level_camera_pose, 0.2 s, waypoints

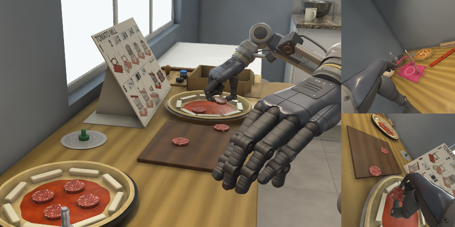R 156 407 1199, -12 99 2, -90 -10 -44, 24, tips 16 20 106, 16 74 107, 6 44 70, -10 41 63, -21 40 57. L 102 237 431, -37 91 -17, 69 39 61, 96, tips 15 12 123, 21 -106 124, 4 -106 125, -13 -107 122, -28 -104 102. Base. Camera 1322, 1 35 94, 100 -2 0
R539602550488599502410490456024t500500500i500500500m500500500r500500500l500500500 L526559358463591483569539561096t500500500i500500500m500500500r500500500l500500500 B500500500

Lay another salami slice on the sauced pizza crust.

R541606557498600500412498453023i500499500
